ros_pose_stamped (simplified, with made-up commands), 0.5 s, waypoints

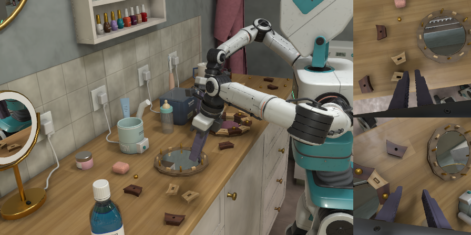R 491 -79 98, 17 28 -95, 79 54 30, 47. L 467 298 130, 31 -9 -95, -29 -96 0, 14. Base. Camera 276 1338 715, 21 -90 -39, -98 -21 -5
right_pose: {position: {x: 0.4912, y: -0.0789, z: 0.0977}, orientation: {x: 0.451, y: 0.877, z: 0.164, w: 0.010}}
right_gripper: {position: 0.0472}
left_pose: {position: {x: 0.4669, y: 0.2984, z: 0.1296}, orientation: {x: 0.976, y: -0.143, z: 0.163, w: 0.023}}
left_gripper: {position: 0.0138}
base: {forward: 0.0000, left: 0.0000, turn_left: 0.000}

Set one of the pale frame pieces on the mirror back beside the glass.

right_pose: {position: {x: 0.4673, y: -0.2738, z: 0.0891}, orientation: {x: 0.657, y: 0.740, z: 0.135, w: -0.054}}
left_pose: {position: {x: 0.4668, y: 0.2983, z: 0.1298}, orientation: {x: 0.976, y: -0.143, z: 0.163, w: 0.022}}
